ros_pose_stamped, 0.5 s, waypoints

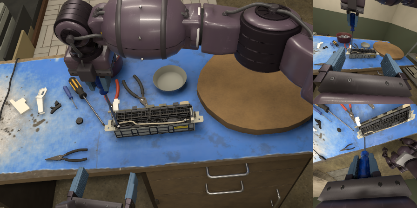R 790 -110 262, 1 0 -100, -81 -59 0, 23. L 610 37 235, 55 -84 -1, -84 -55 0, 94. Camera 329 103 801, 47 -37 -80, -73 -67 -11
right_pose: {position: {x: 0.7900, y: -0.1104, z: 0.2619}, orientation: {x: -0.892, y: 0.452, z: -0.003, w: 0.000}}
right_gripper: {position: 0.0227}
left_pose: {position: {x: 0.6096, y: 0.0370, z: 0.2347}, orientation: {x: 0.624, y: -0.337, z: 0.620, w: 0.334}}
left_gripper: {position: 0.0939}

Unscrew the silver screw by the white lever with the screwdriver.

right_pose: {position: {x: 0.7898, y: -0.1113, z: 0.2622}, orientation: {x: -0.532, y: 0.847, z: -0.002, w: 0.003}}
right_gripper: {position: 0.0000}
left_pose: {position: {x: 0.6093, y: 0.0372, z: 0.2348}, orientation: {x: 0.624, y: -0.338, z: 0.620, w: 0.335}}
